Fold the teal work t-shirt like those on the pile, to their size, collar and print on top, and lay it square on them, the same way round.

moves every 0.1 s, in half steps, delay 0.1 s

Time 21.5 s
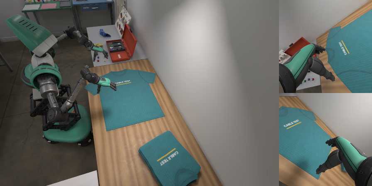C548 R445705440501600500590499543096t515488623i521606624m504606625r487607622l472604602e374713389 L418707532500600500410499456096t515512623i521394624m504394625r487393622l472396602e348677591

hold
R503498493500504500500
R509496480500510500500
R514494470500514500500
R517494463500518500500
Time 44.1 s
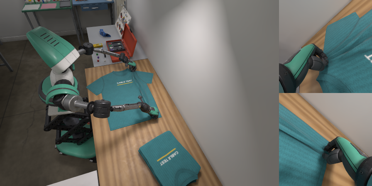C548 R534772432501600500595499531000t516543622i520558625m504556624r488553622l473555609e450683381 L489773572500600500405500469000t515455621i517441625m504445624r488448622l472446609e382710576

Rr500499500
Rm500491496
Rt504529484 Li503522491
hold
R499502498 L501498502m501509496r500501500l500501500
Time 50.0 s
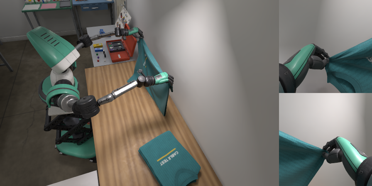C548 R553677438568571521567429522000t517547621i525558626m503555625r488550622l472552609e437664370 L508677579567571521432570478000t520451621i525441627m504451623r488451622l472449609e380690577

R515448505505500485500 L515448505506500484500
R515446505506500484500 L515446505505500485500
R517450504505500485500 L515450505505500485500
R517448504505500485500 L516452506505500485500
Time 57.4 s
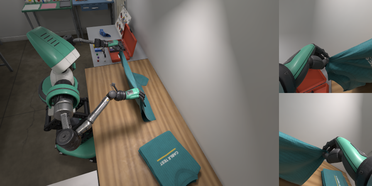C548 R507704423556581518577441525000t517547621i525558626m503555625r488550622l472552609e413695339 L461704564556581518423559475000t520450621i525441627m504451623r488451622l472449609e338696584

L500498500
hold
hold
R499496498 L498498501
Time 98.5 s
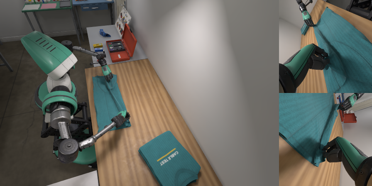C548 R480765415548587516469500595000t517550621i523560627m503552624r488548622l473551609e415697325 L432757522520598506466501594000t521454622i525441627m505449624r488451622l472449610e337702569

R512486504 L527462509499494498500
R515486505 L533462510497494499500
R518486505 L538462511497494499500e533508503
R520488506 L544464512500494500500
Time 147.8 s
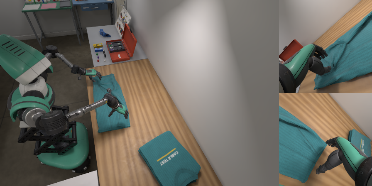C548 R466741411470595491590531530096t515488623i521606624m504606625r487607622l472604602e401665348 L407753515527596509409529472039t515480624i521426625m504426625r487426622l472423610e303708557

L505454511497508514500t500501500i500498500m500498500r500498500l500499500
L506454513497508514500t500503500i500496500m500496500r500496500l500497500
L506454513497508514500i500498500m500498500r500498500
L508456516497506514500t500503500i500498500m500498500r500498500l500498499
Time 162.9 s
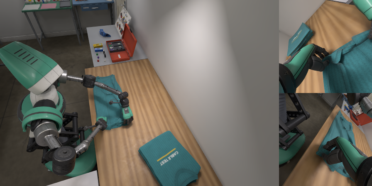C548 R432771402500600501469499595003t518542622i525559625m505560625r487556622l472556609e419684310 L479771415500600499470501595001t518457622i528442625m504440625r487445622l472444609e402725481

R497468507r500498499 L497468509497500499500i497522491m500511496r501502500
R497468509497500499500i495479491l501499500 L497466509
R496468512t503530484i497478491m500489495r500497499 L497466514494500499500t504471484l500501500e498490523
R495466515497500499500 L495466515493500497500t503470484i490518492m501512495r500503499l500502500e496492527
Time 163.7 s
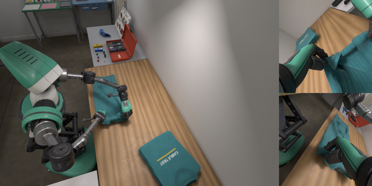C548 R431757407501600498469502595002t516542622i520560626m503559625r487554622l473555609e419678312 L477757420503600494470507595000t512453621i523443626m503440626r487448622l472447609e401722489

R495478515 L496480517494500499500t506472484
R497484514497500499500r500498499 L496484512r500501500
R498492508 L498492508
hold
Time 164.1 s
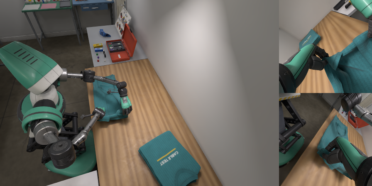C548 R430753411501600497469503595001t515542622i516560626m503558625r487553622l473554609e420674314 L477753423504599490470511595000t513453621i526444626m503440626r488448622l472447609e399722493

hold
hold
hold
hold
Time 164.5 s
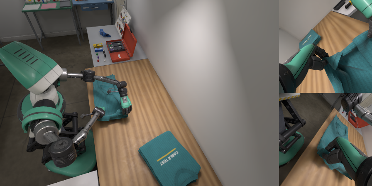C548 R430752411501600496469504595001t515542622i516560626m503558625r487553622l473554609e420674315 L477752423503599490470510595000t513453621i526444626m503440626r487449622l472447609e399722493

R498490504 L499492506497500499500
R497482509 L497484509494500499500
R494476513 L494476516493500497500
R495472515497502499500 L494472520493500497500
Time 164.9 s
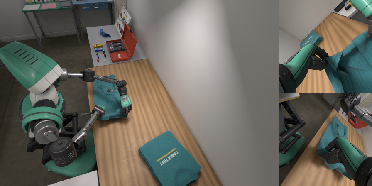C548 R429750412501600496469504595001t515542622i516560626m503558625r487553622l473554609e420673315 L476750424504599487470513595000t513453621i526444626m503440626r487449622l472447609e399722494

R495470518 L495470522493500497500
R495468518497500499500 L495468522492500498500
R495466518497500499500 L494468520492500498500
R495466518 L494468520492500498500
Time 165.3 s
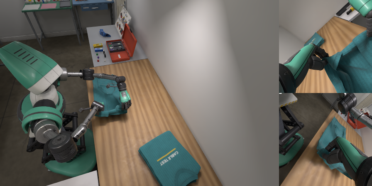C548 R428744415502600495469506595001t515542622i516560626m503558625r487553622l473554609e420669318 L475744428506598483470518594000t513453621i526444626m503440626r487449622l472448609e397722498

R494468516497500499500 L494468520492500498500
R494472516 L496470519493500497500
R495476515499500498500 L496476517494500499500
R497480509t504530483 L496480512
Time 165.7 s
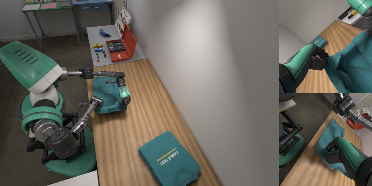C548 R427737419502600493469507595001t515542622i516560626m503558625r487553622l473554609e421665321 L474737433508597476471525592000t513453621i526444626m503440626r487449622l472448609e395722502

R496488505 L497488507497500499500
R498496501
hold
R500500500498502501500
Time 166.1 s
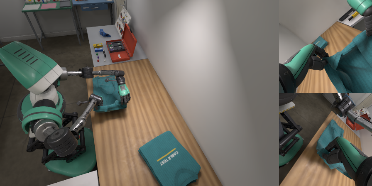C548 R427735420503600493469508595001t515542622i516560626m503558625r487553622l473554609e421663322 L474735434508596475471527592000t513453621i526444626m503440626r487449622l472448609e394722503

L500500500
hold
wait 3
B500502500
B500509500
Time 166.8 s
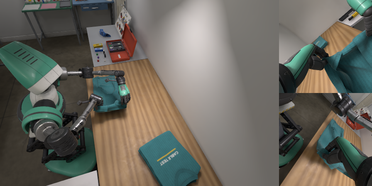C548 R427735420502600492470508595001t515542622i516560626m503558625r487553622l473554609e421663323 L474735434508596475471526592000t513453621i526444626m503440626r487449622l472448609e394722503

B500519500
B500530500
B500539500
B500547500
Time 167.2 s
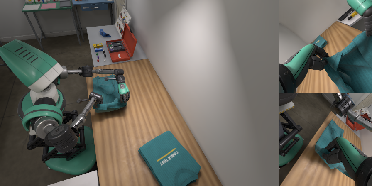C548 R425735427502600493470508595001t515542622i516560626m503558625r487553622l473554609e418663330 L472735440508597475471526592000t513453621i526444626m503440626r487449622l472448609e392722510

B500553500
B500558500
B500561500
B500563500
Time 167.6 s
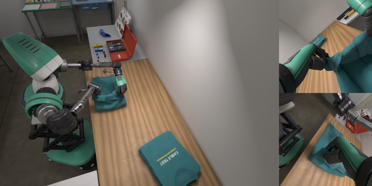C548 R418735449502600492470508595001t515542622i516560626m503558625r487553622l473554609e412663351 L465735462508596475471526592000t513453621i526444626m503440626r487448622l472448609e385722531

B500563500
B500561500
B500557500
B500552500
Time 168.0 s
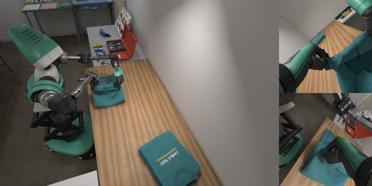C548 R409735475502600492470508595001t515542622i516560626m503558625r487553622l473554609e403663377 L456735489508596475471527592000t513453621i526444626m503440626r487448622l472448609e377722557

B500546500
B500538500
B500528500
B500518500
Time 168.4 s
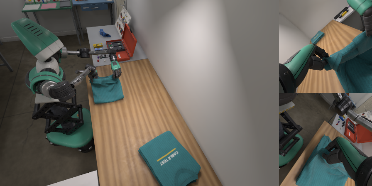C548 R403735495502600492470509595001t515542622i516560626m503558625r487553622l473554609e397663396 L450735508508596474471527592000t513453621i526444626m503440626r487448622l472448609e371722577

B500509500
hold
hold
hold
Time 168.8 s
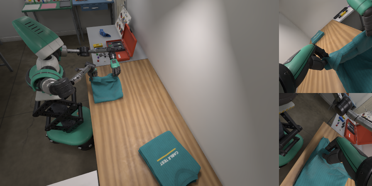C548 R402735499502600492470508595001t515542622i516560626m503558625r487553622l473554609e396663401 L449735513508596475471527592000t513453621i526444626m503440626r487448622l472448609e369722581

hold
hold
hold
hold
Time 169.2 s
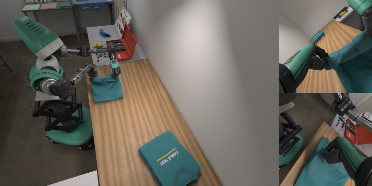C548 R402735499502600492470508595001t515542622i516560626m503558625r487553622l473554609e396663401 L449735513508596475471526592000t513453621i526444626m503440626r487448622l472448609e369722581

hold
hold
hold
hold
R499506506 L499506506497500499500
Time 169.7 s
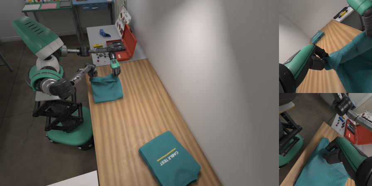C548 R402735499502600492470508595001t515542622i516560626m503558625r487553622l473554609e396663401 L449735513508596475471526592000t513453621i526444626m503440626r487448622l472448609e369722581

R497512509497500499500 L498512511494500499500
R495518515494500499500 L496518517493500497500
R495520518496500498500 L496520517492500495500
R495522518496500498500 L496524519491500497500
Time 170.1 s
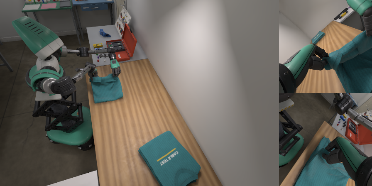C548 R401738501503599490470511595001t515542622i516560626m503558625r487553622l473554609e397662405 L449738515509595471471531591000t513453621i526444626m503440626r487448622l472448609e367725583

R496524517493500497500e518498531 L496526519491500497500r500501499
R495528518493500497500e522508531 L496528519491500497500
R493530519496500498500e522514526 L495530522491500497500
R494530520496500498500e522516531 L495530522489500498500
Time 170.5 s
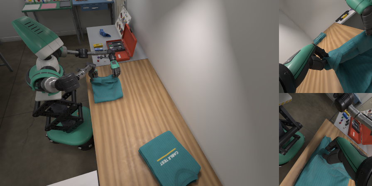C548 R400744505504599485470515594001t515542622i516560626m503558625r487553622l473554609e401662411 L448744519512593464472538588000t513453621i526444626m503440626r487449622l472448609e363730585

R496530519493500497500e523518533 L497530521489500498500
R496530519493500497500e522520531 L497532521489500498500
R493532519494500499500e523526528 L495534522490500495500
R495532518496500498500e520524528 L496534519491500497500
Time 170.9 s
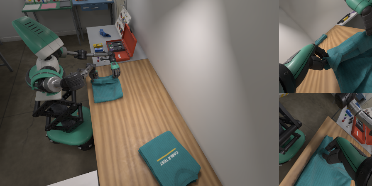C548 R399751509506598481470520593001t515542622i516560626m503558625r487553622l473554609e406666418 L447750523514589456473546585000t513453621i526444626m503440626r487449622l472448609e359735586

R496530517496500498500e516516528 L496530517491500497500
R494530513496500498500e515520524 L495530515491500497500
R494530513496500498500e520540516 L496530517492500498500
R496526512e519548511 L498526515493500497500
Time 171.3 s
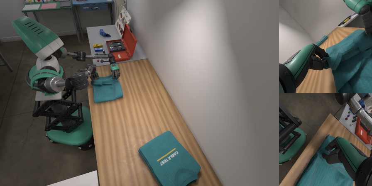C548 R398757512507597478470523593001t515542622i516560626m503558625r487553622l473554609e410671424 L447757527516585450474553581000t513453621i526444626m503440626r487449622l472448609e355740586

R497526509497500499500e516550506 L496526512493500497500
R498520508497500499500e513546506 L497522509494500499500
R498516508497500499500e510540505 L498516508494500499500
R498510504499500498500e506522501 L499510506
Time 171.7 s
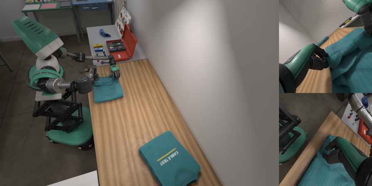C548 R398763515507597476470525592001t515542622i516560626m503558625r487553622l473554609e414681426 L446762529518582446475557578000t513453621i526444626m503440626r487449622l472448609e353742585

Re502508499
hold
hold
hold
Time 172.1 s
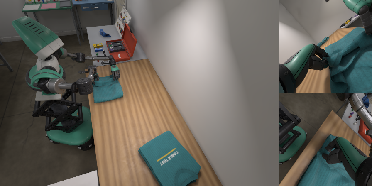C548 R398763515508597476470526592001t515542622i516560626m503558625r487553622l473554609e415684426 L446763530518582445475558578000t513453621i526444626m503440626r487449622l472448609e352743585

hold
hold
R497500499
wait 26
R499502503503500501500 L499502503503500501500
R499506506507500503500e500500496 L499504506
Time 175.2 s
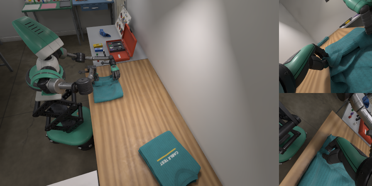C548 R398764515508597476470526592001t515542622i516560626m503558625r487553622l473554609e415684426 L446763530518582445475558578000t513453621i526444626m503440626r487449622l472448609e352743585

R497508507509500503500e498496494 L497506509503500501500
R497508507512502504500e497496492 L496508512503500501500
R497506507512502504500e497494492 L498506511504500502500
R499506506509500503500t504530484 L498506508504500502500t506473485
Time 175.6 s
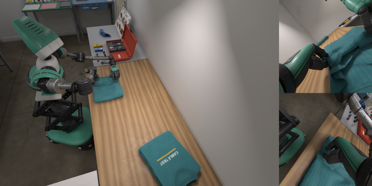C548 R397765516506598482470519594001t515542622i516560626m503558625r487553622l473554609e414684425 L446764532517583447475556579000t513453621i526444626m503440626r487449622l472448609e352742585

Rt503522489i504481493m501492497r500501500l500501500 L499502506t505481490i494516493m501511495r500499500l500498500
R499502503503500501500t501505498i504490497m501498499r500505500l500505500 L499500503502500499500t503498499i495508497m501506498r500496500l500495500
R498500501503500501500t499492501i503499499m501502500r500507500l500508500 L499498503502500499500t502512503i496497499m501500499r500492500l500490500
R498500501503500501500t498492502i501500499l500506500 L499498503503500501500i498499499m501502499r500494500l500494500
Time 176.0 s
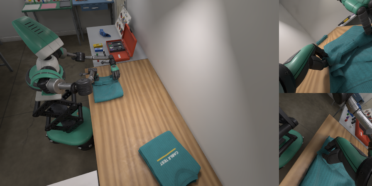C548 R397766518504599487470514594002t517542623i520560626m504558625r487555622l473555609e414684424 L445765533517584449474554580000t512453621i523443626m503440626r487447622l472446609e352742586

R499498503503500501500t498488502i501505500m500506500r501507499l500507500 L499498503t504516502i498493499m501496498r500491500l501493500
R499498503503500501500t499492501i501504500m500504500r500503500l500504500 L499498503503500501500t503509501i499497499m500499499r500497500l500498500
R499498503504500502500t499489500i500507500m500506500r500507500l500507500e499494498 Lt501509500i500493500m500494500r500493500l500493500
Rt500498500i500501500m500501500r500502500l500503500e498488501 L498498501503500501500t499502500i501497500m500497500r500497500l500496500
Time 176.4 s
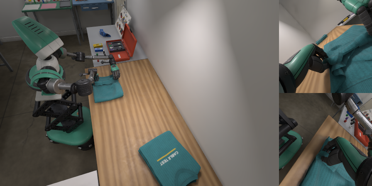C548 R397766518504599489469512594018t515530625i521563625m504563625r488563621l473564609e414684424 L445765534516585450474553581016t516470624i520438625m504438625r487438622l473437609e352742587

R498498501503500501500t501496500i500506500m500506500r500507500l500507500 L498498501t499505500i501493501m500492501r500492500l500491500
R499498503t501500500i500503500m500503500r500503500l500503500 L499498503503500501500t499501500i500497500m500497500r500497500l500496500
R499500503503502501500t501494500i500507500m500507500r500507500l500507500 L499500503t500507500i500493500m500492500r500493500l500492500
R499500503503500501500t500499500i500502500m500501500r500501500l500502500 L499498503t500502500i500498500m500498500r500498500l500499500
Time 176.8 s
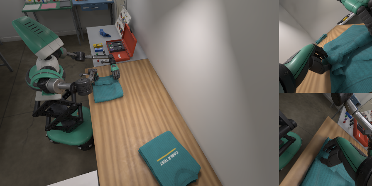C548 R397766519503600491469510595028t515525625i521568625m504568625r487569622l473570609e414683424 L445765534516586452474551582027t515474624i521432625m504432625r487431622l472429610e352741587

R498500501503500501500t500494500i500506500m500506500r500506500l500506500 L499498503501500502500t500507500i500494500m500493500r500494500l500494500
R499498503503500501500t500498500i500502500m500502500r500502500l500502500 L498498504503500501500t500502500i500498500m500498500r500498500l500498500
R496496512506500501500t500494500i500505500m500505500r500506500l500505500 L497496509503500501500t500505500i500495500m500495500r500495500l500495500
R492494524508500502500t500498500i500501500m500501500r500501500l500502500 L494494516506500501500t500502500i500498500m500498500r500498500l500498500
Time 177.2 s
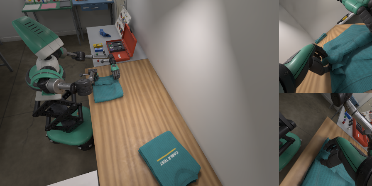C548 R397766519502600493470507595037t515521624i521573625m504573625r487574622l472576609e414684423 L445764535515587453474550583038t515480624i521427625m504426625r487426622l472424610e352741588

R489492531509500503500t500497500i500503500m500503500r500503500l500503500 L491492523507500503500t500503500i500497500m500497500r500497500l500497500
R488488534510500505500 L490492525509500503500t500502500i500498500r500498500
R489484531512500504500t500498500l500502500 L491490527509500503500t500502500
R491480527514500503500i500501500m500501500r500501500 L491486527509500503500i500499500m500499500l500499500
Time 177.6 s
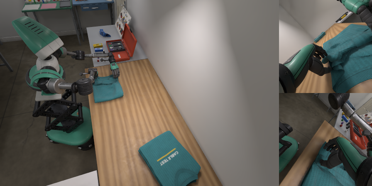C548 R395764525500600498469501595042t515518624i521576625m504576625r487576622l472578609e415685426 L443763539514589456473546584043t515482624i521424625m504424625r487424622l472422610e351739590

R492474522514504503500r500501500 L490482525509500503500
R494468516512510504500t500499500i500501500m500501500l500501500 L489480524512500504500t500501500i500499500m500499500r500499500
R495458510509514503500 L489476524514500503500
R495448508508516502500m500501500r500501500 L491470523515500505500t500501500l500499500
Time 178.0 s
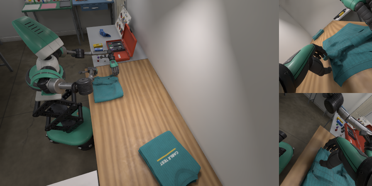C548 R393759531497600509473491596045t515517624i521577625m504577625r487578622l472580609e415684426 L441760546512593464472538588046t515483624i521423625m504423625r487423622l472420610e350736594

R496446505508518502500 L492464522515500505500
R499448503508518502500t500499500i500501500l500501500e487472480 L491460520515500505500i500499500r500499500
R502452499504520502500e489476479 L491458515516500506500
R502456496498524501500m500501500r500501500e488472489 L495458510516500506500t500501500m500499500l500499499
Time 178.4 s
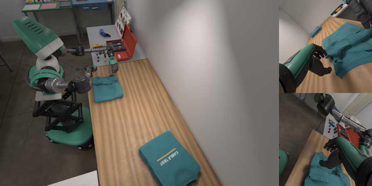C548 R392747532497599516485484598047t515516624i521578625m504578625r487578622l472580610e412677423 L439753551509596475470527592047t515484624i521422625m504422625r487422622l472420610e350731597

R503460491497524499500 L496458505513500506500
R505460485496524500500t500499500i500501500 L497456502512498504500
R508464478496524500500 L496460498509496503500l500499500
R510466475496524500500l500501500 L498460497509496503500t500501500i500499500m500499500r500499500
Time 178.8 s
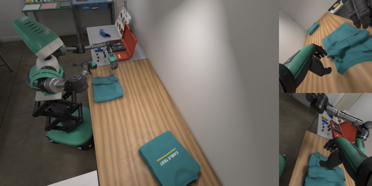C548 R393738530499599515503485599048t515515624i521578625m504579625r487579622l472581610e409671419 L438744553505599485469515594048t515485624i521422625m504421625r487421622l472419609e353725598

R509470470496522500500 L499460498509496503500e510472505
R511472469496520500500t500499500m500501500r500501500 L500460496509494503500
R512474466496520500500 L498462497508494505500
R512476464496518500500i500501500l500501500 L498466497507496503500t500501500i500499500r500499500l500499500
